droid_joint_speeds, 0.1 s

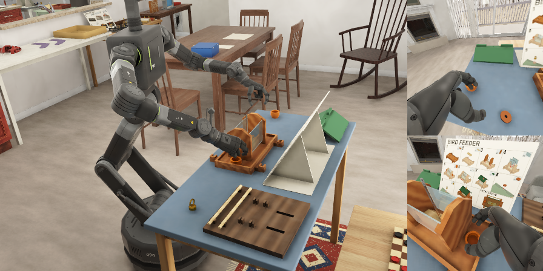R joints 68 65 -105 98 39 -11 87, 481 -262 79, 6 54 -84, 100 -10 1, 55, tips 15 12 125, 24 81 125, 6 82 126, -10 40 66, -21 39 59. L joints 24 48 -37 99 37 -45 63, 523 248 95, 16 -46 -87, -96 -29 -3, 60, tips 15 -9 124, 24 -84 125, 7 -84 125, -9 -40 66, -21 -40 59. Torso joints 363. Base. Camera 739 -1654 860, -24 86 -44, 97 23 -8

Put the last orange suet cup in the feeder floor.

[0.01, 0.00, -0.01, 0.01, 0.01, 0.00, 0.00, 0.42, 0.000, 0.000, 0.000, 0.000, 0.000, 0.000, 0.000, 0.000, 0.000, 0.000, 0.000, 0.000, 0.000, 0.000, 0.000, 0.61, -0.17, -0.34, -1.06, 0.84, 0.42, -0.71, 0.37, 0.000, 0.000, 0.000, 0.000, 0.000, 0.000, 0.000, 0.000, 0.000, 0.000, 0.000, 0.000, 0.000, 0.000, 0.000, -0.003, 0.000, 0.000, 0.00]
